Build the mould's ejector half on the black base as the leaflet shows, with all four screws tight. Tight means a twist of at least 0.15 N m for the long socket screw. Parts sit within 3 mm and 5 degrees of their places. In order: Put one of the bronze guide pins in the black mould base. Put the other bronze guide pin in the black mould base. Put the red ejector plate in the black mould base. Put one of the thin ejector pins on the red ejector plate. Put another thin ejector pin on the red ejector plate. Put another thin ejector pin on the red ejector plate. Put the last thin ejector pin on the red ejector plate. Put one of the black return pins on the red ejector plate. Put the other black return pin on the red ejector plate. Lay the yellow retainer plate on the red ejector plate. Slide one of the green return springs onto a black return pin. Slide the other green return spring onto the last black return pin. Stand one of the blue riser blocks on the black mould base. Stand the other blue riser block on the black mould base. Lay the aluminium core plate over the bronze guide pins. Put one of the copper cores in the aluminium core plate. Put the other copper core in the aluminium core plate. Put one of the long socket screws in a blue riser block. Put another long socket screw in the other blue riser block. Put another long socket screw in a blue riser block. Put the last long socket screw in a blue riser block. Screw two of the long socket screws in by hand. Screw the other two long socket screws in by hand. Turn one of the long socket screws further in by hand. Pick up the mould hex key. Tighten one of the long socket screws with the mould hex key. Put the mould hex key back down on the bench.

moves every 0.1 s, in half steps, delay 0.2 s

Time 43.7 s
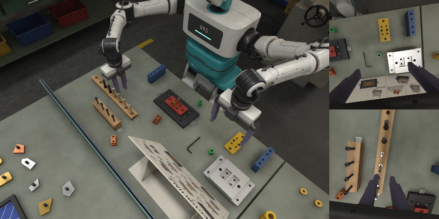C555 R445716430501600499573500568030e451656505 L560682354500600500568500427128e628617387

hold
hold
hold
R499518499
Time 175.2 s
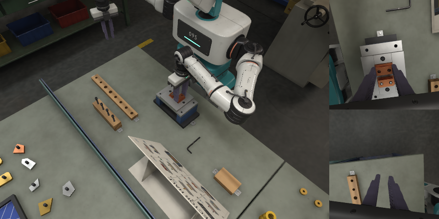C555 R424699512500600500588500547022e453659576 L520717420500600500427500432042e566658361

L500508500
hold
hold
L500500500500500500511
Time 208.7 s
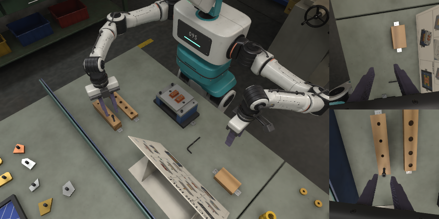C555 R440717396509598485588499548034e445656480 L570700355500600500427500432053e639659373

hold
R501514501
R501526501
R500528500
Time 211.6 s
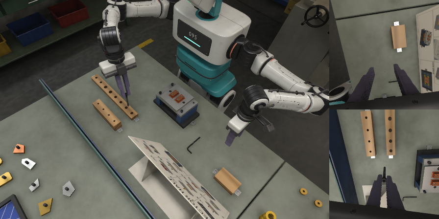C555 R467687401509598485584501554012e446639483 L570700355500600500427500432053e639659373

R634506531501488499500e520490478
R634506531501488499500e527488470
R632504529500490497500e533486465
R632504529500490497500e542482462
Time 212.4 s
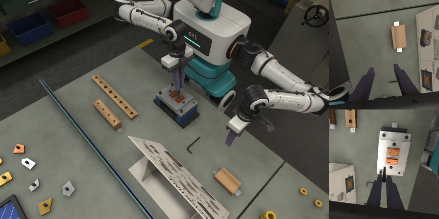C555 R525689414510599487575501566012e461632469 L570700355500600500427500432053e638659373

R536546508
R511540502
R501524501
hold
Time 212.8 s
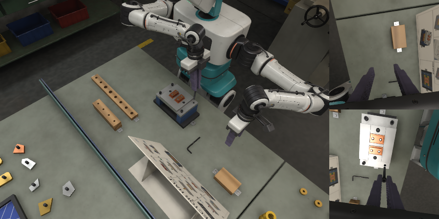C555 R538697417512598487573500568012e465635464 L570700355500600500427500432053e638659373

hold
hold
R499502499
R497506497
R497510500
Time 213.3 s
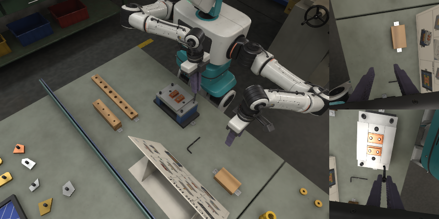C555 R537699417512598487573500568012e465636464 L570700355500600500427500432053e639659373

R497512500
R500512500
R500510500
R500510500
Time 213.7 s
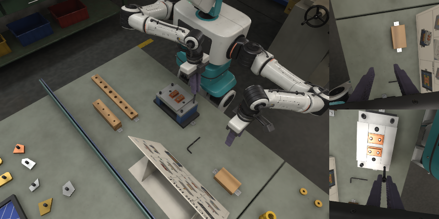C555 R537702417512598487573500568012e464637464 L570700355500600500427500432053e639659373

R500510500
R500512500
R500512500e500498500
R500510500
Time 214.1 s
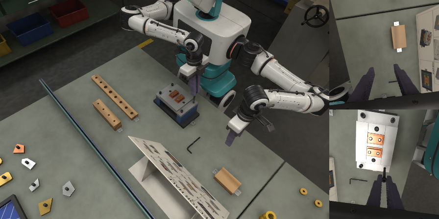C555 R537704417512598487573500568012e464638464 L570700355500600500427500432053e639659373

R500510500
R500512500
R500512500
R500510500
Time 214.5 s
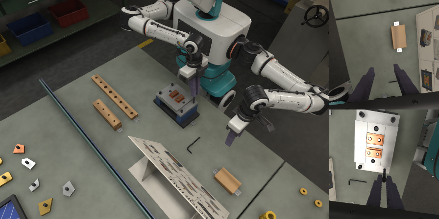C555 R537706417512598487573500568012e464639463 L570700355500600500427500432053e639659373

R500510500
R500510500
R500512500
R500512500
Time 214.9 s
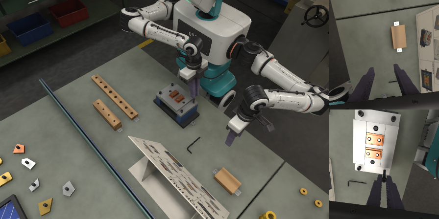C555 R537709417512598487573500568012e464640463 L570700355500600500427500432053e639659373

R500510500
R500510500
R501512501
R501512501
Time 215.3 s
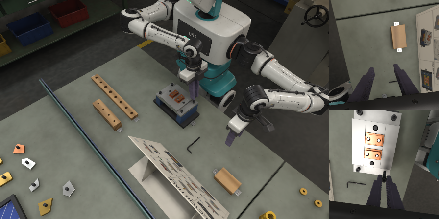C555 R537711417512598487573500568012e464641463 L570700355500600500427500432053e639659373

R500510500
R499510499
R499510499
R500510500
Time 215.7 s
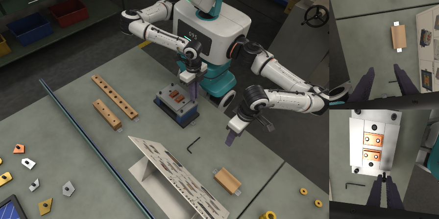C555 R537714417512598487573500568012e464642462 L570700355500600500427500432053e639659373

R500510500
R500512500
R500512500
R500510500
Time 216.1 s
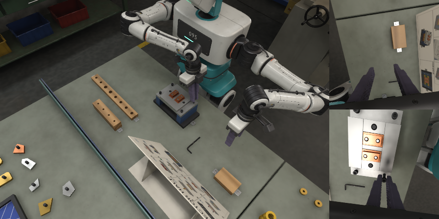C555 R537716417512598487573500568012e464644462 L570700355500600500427500432053e639659373

R500510500
R500512500
R500512500
R500508500
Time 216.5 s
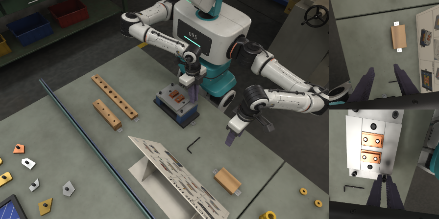C555 R537719417512598487573500568012e464645462 L570700355500600500427500432053e639659373

hold
R497500500500500503500
hold
hold
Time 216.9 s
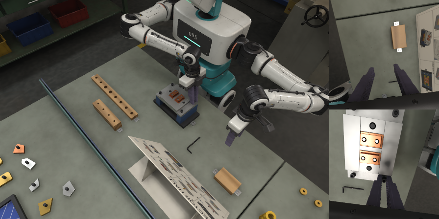C555 R537720417512598487573500568012e464645462 L570700355500600500427500432053e639659373

R500500500500500500512
hold
hold
hold
hold
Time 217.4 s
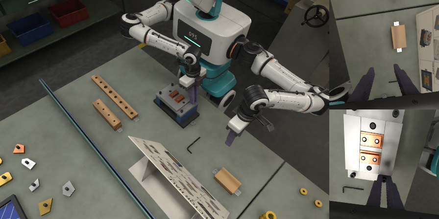C555 R537720417512599487573500569024e464645462 L570700355500600500427500432053e639659373

hold
R500486500
R500460500
R489442501500500500476e492470515 L491504513500500500460
R469436505501500501500e484466524 L475510534500500500460
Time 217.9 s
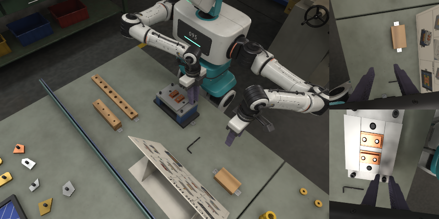C555 R537718417512599487573500569024e464644462 L570700355500600500427500432053e639659373

R437452508504500504500e468480533 L457518558500500500460
R401482511507500507500e449498545 L440524583
R380504514509500508500e442506553 L429528598
R373508516509500508500e444508557 L426530601503500500467e427496462
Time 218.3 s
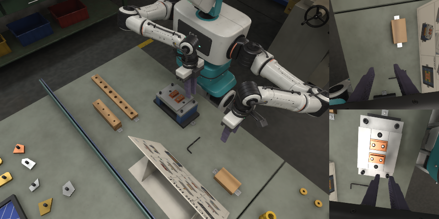C555 R527706418510599489573500569024e457639469 L564703364500600499427499431044e633659369

R375508514509500508500e451508558 L428530602503500500500e410496454
R375508514508500509500 L428530602e393502458
R382512515508500509500 L429528598e383502466
R396520512506500508500 L436526590
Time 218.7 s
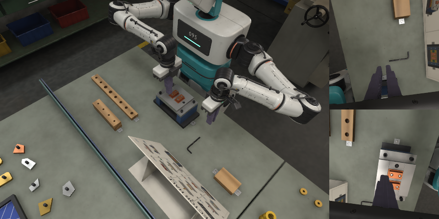C555 R500708422505600496573499569000e446641482 L548709386501600499427500432000e613659360

R425526509505500507500 L447522571
R461532505 L465520549
R486528501 L482514527
R499514499
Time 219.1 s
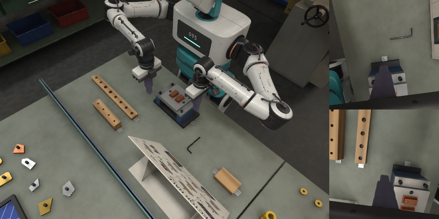C555 R480713424501600500573500569000e441645489 L536715404501600499427500432000e591660357

L499502501
hold
hold
B495500500
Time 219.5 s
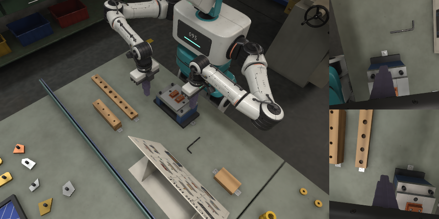C555 R480716424500600500573500569000e441646489 L534716406500600500427500432000e590660357

B484500500
L501498501 B472500500
B468500500
B476500500
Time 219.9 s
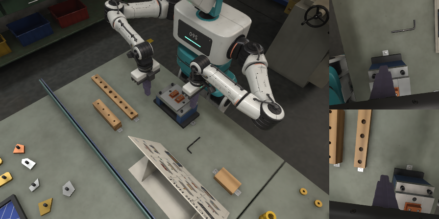C555 R482716427500600500573500569000e446646493 L537716409500600500427501432000e595660361

hold
hold
hold
hold
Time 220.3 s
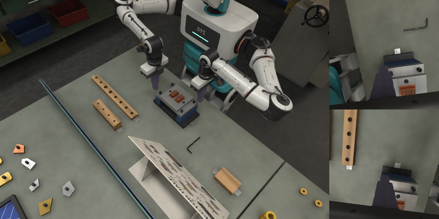C555 R489715433500600499573501569000e450646497 L544716415500600500427500432000e599660366

hold
hold
hold
hold
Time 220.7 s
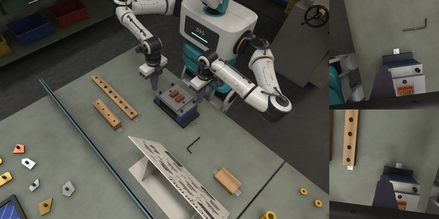C555 R489715433500600500573500569000e450646497 L543716415500600500427500432000e599660365

R504522498 L502522504
R507540495 L499540507
R511530491 L492530512
R516508491500502500500 L484508509
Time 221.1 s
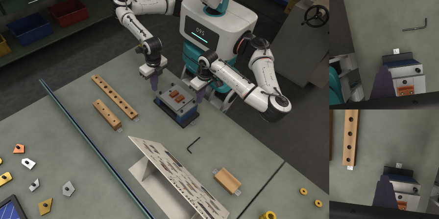C555 R489719432500600500573500569000e450648496 L544719415500600500427500432000e599662365

R530500511 L470500489
R543500533 L453500469
R534500533 L454500462
R502500513 L471502472
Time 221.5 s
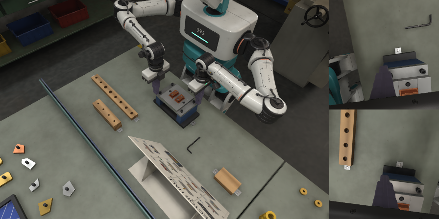C555 R493721434498600500574501568000e451649495 L543721415504600501426503432000e596663366

R470500489 L516502512
R461498468e500498500 L537500533
R478498467e506496490 L525500535
R505500483 L496500520
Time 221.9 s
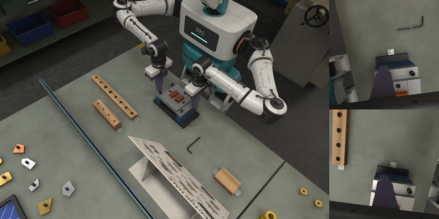C555 R492721434500600500573500568000e450649496 L540721413500600500427500432000e598663365

R528500511 L470500492
R543500533 L451500467
R536500532 L455500457
R502502513 L467502471
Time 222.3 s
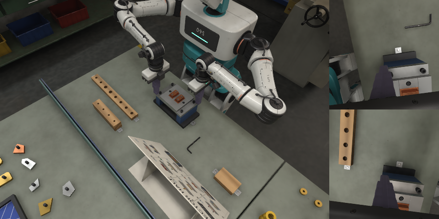C555 R493721434498600500574501568000e451648495 L543721416504600501426503432000e596664366

R468502490 L515502510
R463498470 L536500532e516494501
R481498467 L525500535
R505500483 L496500520
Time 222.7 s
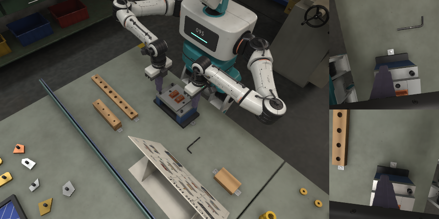C555 R492721434500600500573500568000e450649496 L540721413501600500427500432000e598663365

R528500511 L470500492
R543500533 L451500467
R533500532 L455502457
R502502513 L466502467
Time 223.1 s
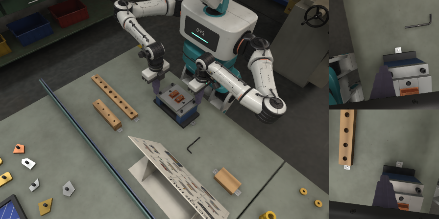C555 R493721434498600500574501568000e451649495 L543721416504600501426504433000e596663366

R467502489e496498507 L512500508
R461500468e500498500 L536500532
R481498467 L526500534
R506500484 L497500519
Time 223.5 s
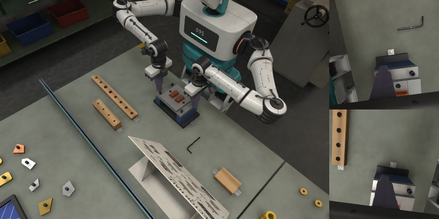C555 R491721434500600500573500568000e450649496 L540721413501600499427500432000e598663365

R528500511 L468500490
R543500533 L453502469
R535500533 L454502459
R504500514 L476500482
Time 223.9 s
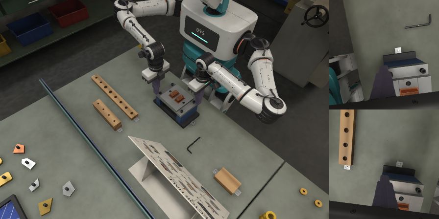C555 R493721434498600501574501568000e451648495 L542721415503600500427502432000e596663366

R471500490 L516500512
R461500468 L540500533
R478500467 L526502537
R505500483 L495500520
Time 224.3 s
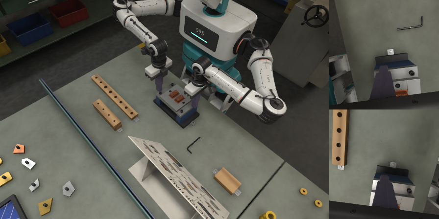C555 R492721434500600500573500568000e450649496 L540721413500600500427500432000e598664365

R528500511 L468500490
R543502533e499490504 L453500466e489496501
R533502532 L455502454
R502502513 L464502460
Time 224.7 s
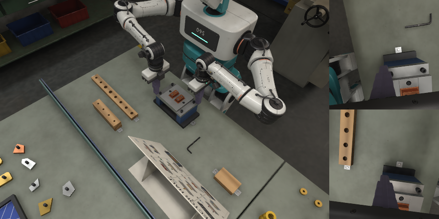C555 R493721434498600500573501568000e451648495 L543721417504600501426504433000e595663366

R468502488 L509500505
R460498470 L536500532
R480498469 L525500535
R506500484 L496500520
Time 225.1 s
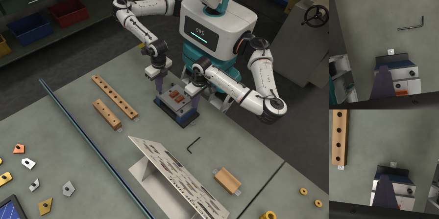C555 R491721434500600500573500568000e450649496 L540721413500600500427500432000e598663365

R528502511 L468500491
R543500533 L453500466
R533500532 L456502456
R501502511 L466502457
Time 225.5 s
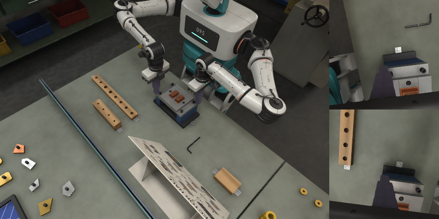C555 R493721434498600500573501568000e451649495 L542721417504600501426504433000e595663366

R467504486e496500507 L503502503
R460500470e501500499 L533500529
R480498469 L528500535
R505500483 L497500521
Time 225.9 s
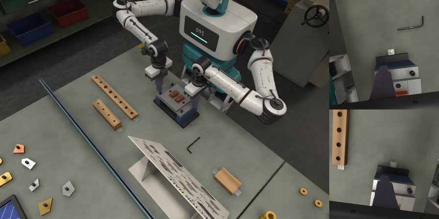C555 R492721434500600500573500568000e450649496 L540721413500600500427500432000e598663365

R528500511 L468500491
R542502534 L454500467e487498502
R536502535 L456502456e506496500
R505502515 L465502464
